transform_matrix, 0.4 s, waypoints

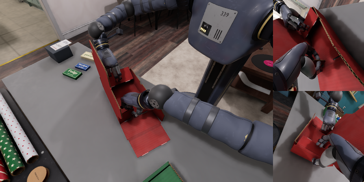R 518 -160 71, 0 12 -99, 5 99 12, 49, tips 15 16 125, 24 80 125, 6 81 125, -10 40 66, -22 39 59. L 538 38 27, 34 -1 -94, -8 100 -4, 0, tips 16 -34 107, 20 -48 106, 6 -49 65, -10 -43 56, -22 -41 51. Base. Camera 644 337 526, -28 -59 -75, -88 47 -5
right matrix: -0.999 0.052 0.003 0.518 0.052 0.991 0.122 -0.160 0.004 0.122 -0.993 0.071; gripper: 0.049; thumb: 0.015 0.016 0.125; index: 0.024 0.080 0.125; middle: 0.006 0.081 0.125; ring: -0.010 0.040 0.066; little: -0.022 0.039 0.059
left matrix: -0.936 -0.076 0.344 0.538 -0.084 0.996 -0.007 0.038 -0.342 -0.035 -0.939 0.027; gripper: 0.000; thumb: 0.016 -0.034 0.107; index: 0.020 -0.048 0.106; middle: 0.006 -0.049 0.065; ring: -0.010 -0.043 0.056; little: -0.022 -0.041 0.051
base: 0.000 0.000 0.000

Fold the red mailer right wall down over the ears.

right matrix: -0.998 0.058 0.004 0.516 0.058 0.991 0.124 -0.163 0.004 0.124 -0.992 0.068; gripper: 0.048; thumb: 0.014 0.017 0.124; middle: 0.006 0.080 0.126
left matrix: -0.936 -0.073 0.344 0.541 -0.083 0.996 -0.015 0.036 -0.341 -0.043 -0.939 0.033; thumb: 0.018 -0.053 0.095; index: 0.022 -0.038 0.097; middle: 0.006 -0.047 0.065; ring: -0.011 -0.043 0.055
